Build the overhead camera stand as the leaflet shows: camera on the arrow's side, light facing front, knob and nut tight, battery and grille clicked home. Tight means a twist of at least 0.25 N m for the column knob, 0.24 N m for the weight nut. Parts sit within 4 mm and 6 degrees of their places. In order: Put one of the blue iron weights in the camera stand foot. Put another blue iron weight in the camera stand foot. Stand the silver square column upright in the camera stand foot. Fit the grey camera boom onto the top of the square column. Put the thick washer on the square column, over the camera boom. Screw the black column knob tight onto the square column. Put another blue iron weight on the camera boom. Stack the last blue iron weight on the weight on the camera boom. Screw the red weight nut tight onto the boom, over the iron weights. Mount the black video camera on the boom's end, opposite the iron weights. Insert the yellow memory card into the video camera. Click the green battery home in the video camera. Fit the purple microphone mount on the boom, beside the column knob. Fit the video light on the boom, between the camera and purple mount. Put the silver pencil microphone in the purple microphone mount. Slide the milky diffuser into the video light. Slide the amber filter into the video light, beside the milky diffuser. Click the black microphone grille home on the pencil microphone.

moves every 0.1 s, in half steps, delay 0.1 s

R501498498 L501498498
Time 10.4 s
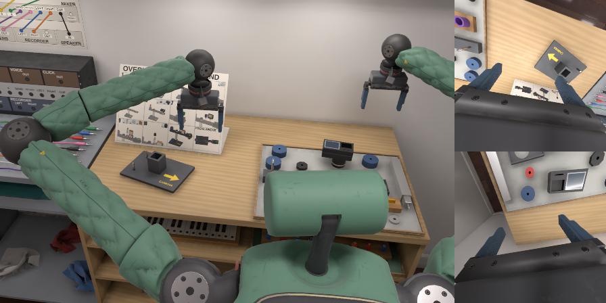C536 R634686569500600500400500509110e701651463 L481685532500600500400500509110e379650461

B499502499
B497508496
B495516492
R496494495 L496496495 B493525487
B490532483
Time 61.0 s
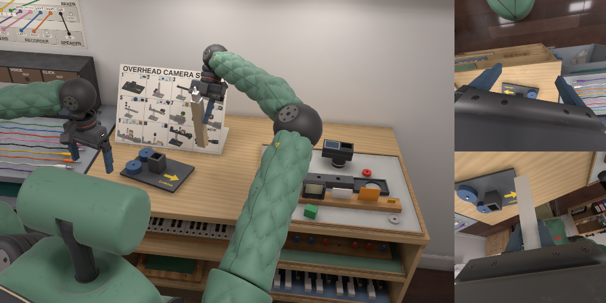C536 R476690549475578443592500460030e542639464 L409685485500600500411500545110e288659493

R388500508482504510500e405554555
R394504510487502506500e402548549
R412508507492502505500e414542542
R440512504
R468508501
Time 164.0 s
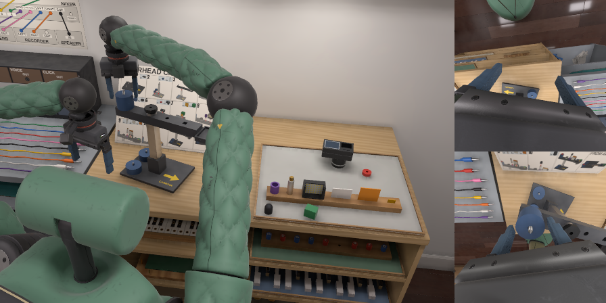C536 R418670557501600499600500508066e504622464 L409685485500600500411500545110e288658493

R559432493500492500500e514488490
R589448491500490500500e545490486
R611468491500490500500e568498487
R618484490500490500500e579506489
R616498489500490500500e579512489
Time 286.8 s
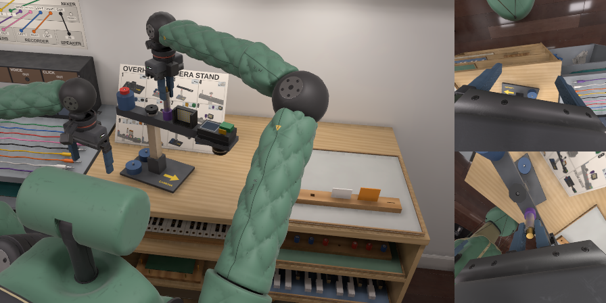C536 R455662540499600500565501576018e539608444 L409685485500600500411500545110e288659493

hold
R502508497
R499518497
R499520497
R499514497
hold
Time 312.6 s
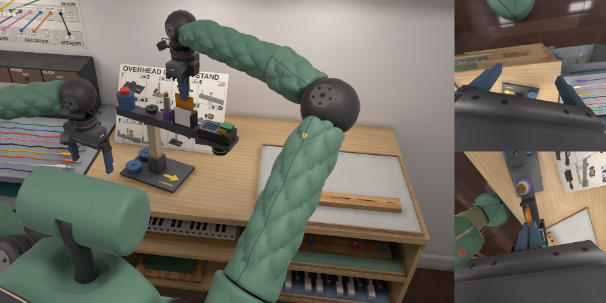C536 R470659532500600500546500589002e553608435 L409685485500600500411500545110e288659493

R500528496e501516517
R500518496
hold
hold
hold
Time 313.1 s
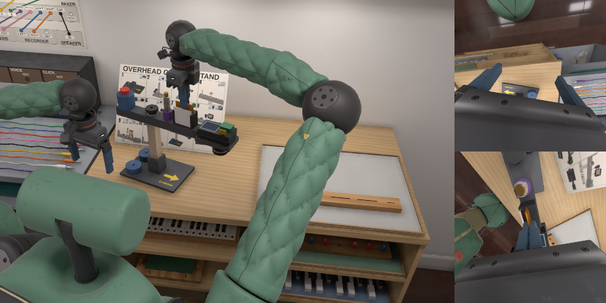C536 R470664532500600500546500589002e554610436 L409685485500600500411500545110e288659493

hold
R502498497500500500511
hold
hold
hold
R499494497
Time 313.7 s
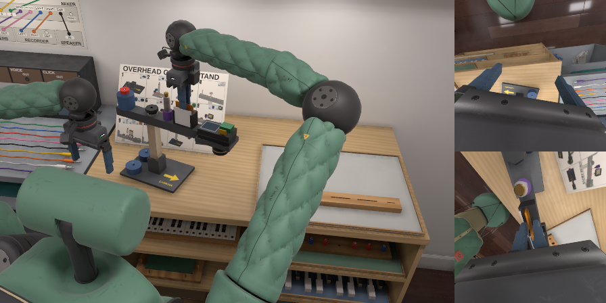C536 R470665532500600500546500589013e554610436 L409685485500600500411500545110e288659493

R500478496502502501500
R507460493
R533448478500510500500
R561450465500516500500e527486462
R586464451500522500500e549488446
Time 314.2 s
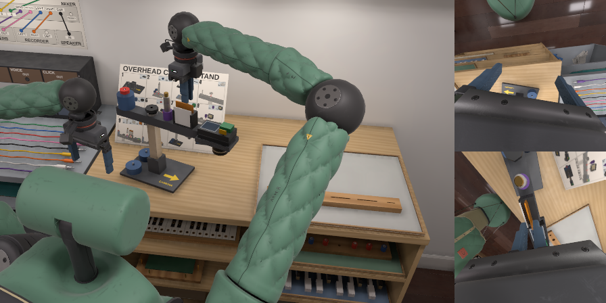C536 R474657529500600500550500586013e555608433 L409685485500600500411500545110e288659493

R597486446500524500500e561496442
R600508445500526500500e566506442
R596520448500526500500e562512445
R596532448498526499500e563516443
R590540449498528499500e561518446
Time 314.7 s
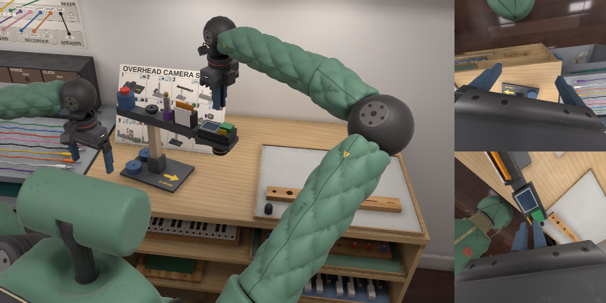C536 R498657517499600501568500573013e572606415 L409685485500600500411500545110e288659493

R589552450500528500500e560522448
R585560453500530500500e556526450
R577568454500530500500e550530459
R569574459498528499500e543530466
R563584465500528500500e539532473
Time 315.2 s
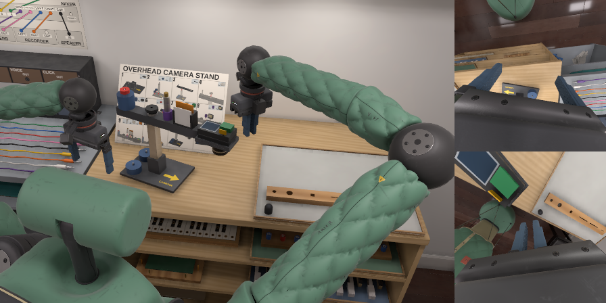C536 R520673505499600500585500553013e587611399 L409685484500600500411500545110e287659493

R557592468500528500500e537534479
R549598472500528500500e534536488
R540600476500526500500e527534498
R531602482500524500500e522534507
R524606485501524498500e518534516
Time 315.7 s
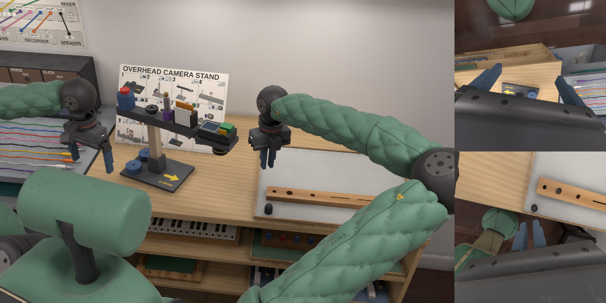C536 R532698498499600500595501531013e597619392 L409685485500600500411500545110e287660493

R518602488501520498500e514534523
R511592490500516500500e510532528
R506572494500510500500e506528528
R502552497e504522524
R502526497
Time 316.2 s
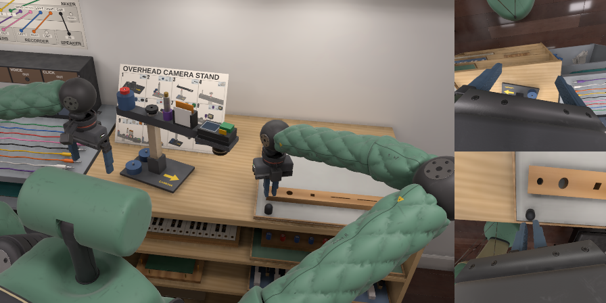C536 R536722497500600500599500517013e600626395 L409685485500600500411500545110e287660493

hold
hold
hold
R499504497500500500531
R499512497
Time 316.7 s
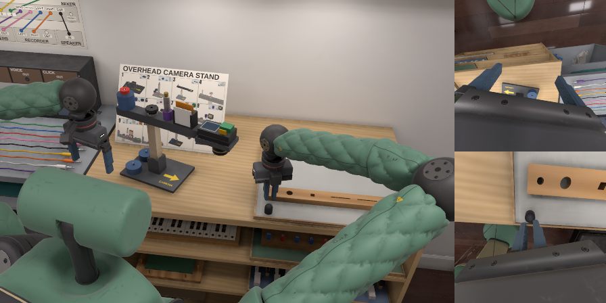C536 R536724496500600500599500517013e601627396 L409685484500600500411500545110e287660493

R500514496
R500514496
R502514494
R500514496
R500516496
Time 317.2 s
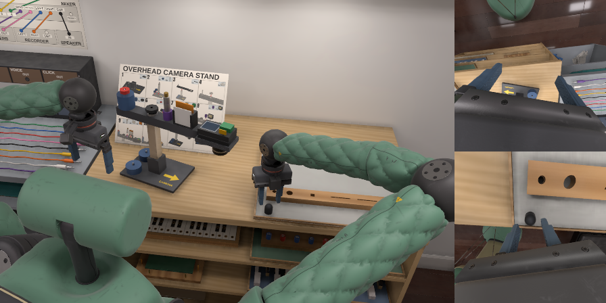C536 R536729496500600500599500517044e601629397 L409685485500600500411500545110e287660493

R499522497e514532516
R501530498e522550517
R502534497e519548519
R501530498e507528519
R499520497e502514516
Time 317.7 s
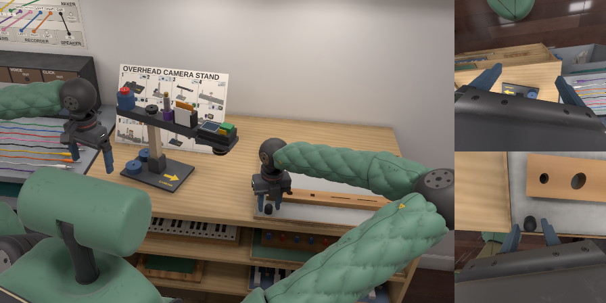C536 R536737496500600500599500517044e605637400 L409685485500600500411500545110e287660493

R499510497e500510512
Re499506509
hold
hold
R501498498500500500460
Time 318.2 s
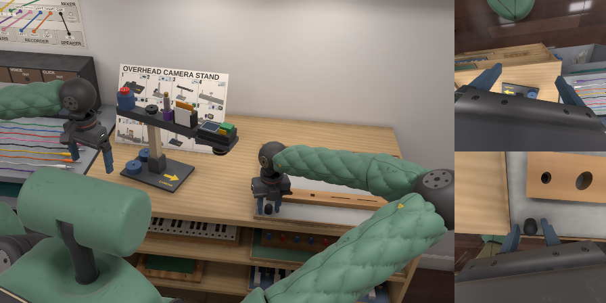C536 R536739496500600500599500517044e605637400 L409685485500600500411500545110e287660493

R501498498500500500460
R501496498502500501460
R499496497502500501465
hold
hold
R501494498
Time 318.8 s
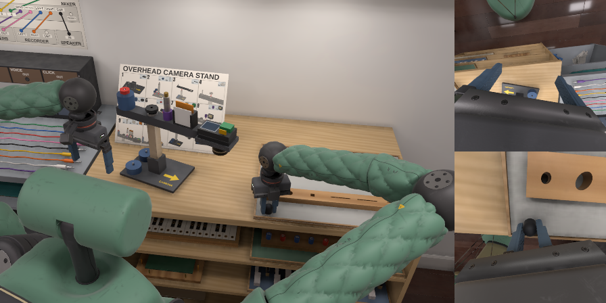C536 R536738496500600500599500517025e605637400 L409685484500600500411500545110e287660493

R501488498
R501472498500498500500
R501452498
R499430497500496500500
R496410500500494500500e489470488
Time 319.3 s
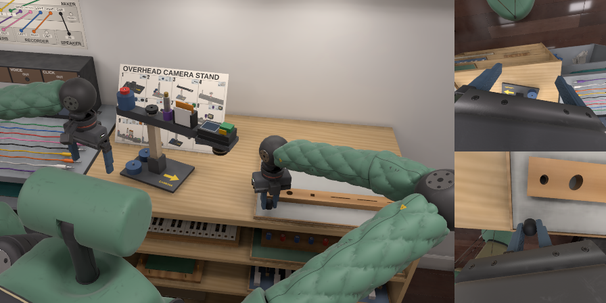C536 R536732496500600500598500518025e605636398 L409685485500600500411500545110e287660493

R492398502500492500500e483464489
R488390504500492500500e481462493
R482390505500490500500e479466499
R479388510500490500500e477466506
R474392511500490500500e472466513
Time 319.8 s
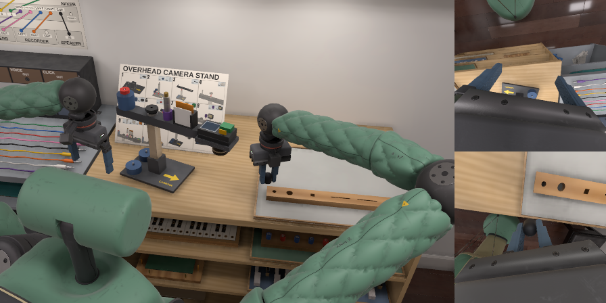C536 R532705497500600500597500526025e601626394 L409685485500600500411500545110e287660493

R467394514500490500500e468466520
R460398517500490500500e462466526
R455402521500490500500e461468532
R449404524500490500500e456466538
R444408528500490500500e452466545
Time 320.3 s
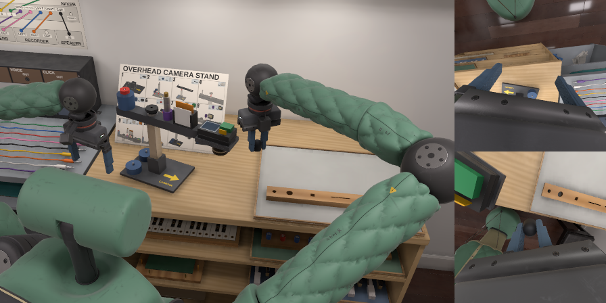C536 R522679503500600500594500534025e593617396 L409685485500600500411500545110e287660493

R438418529500490500500e447470549
R433424533500490500500e444472554
R427430536500490500500e438474560
R419434541502490501500e433476564
R417446540502490501500e432482565
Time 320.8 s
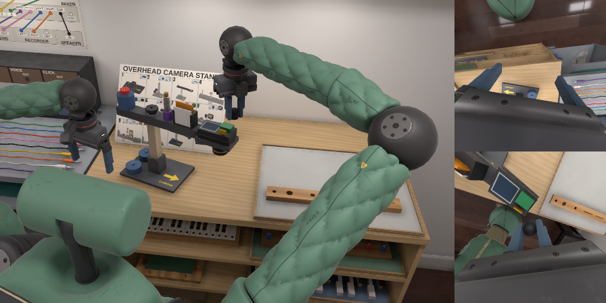C536 R505659512500600500590500543025e579607407 L409685485500600500411500545110e287659493

R414450542502490501500e428486568
R411458542500490500500e423488572
R407468545500490500500e419494574
R405476548502492501500e418498576
R405486548502492501500e417504573
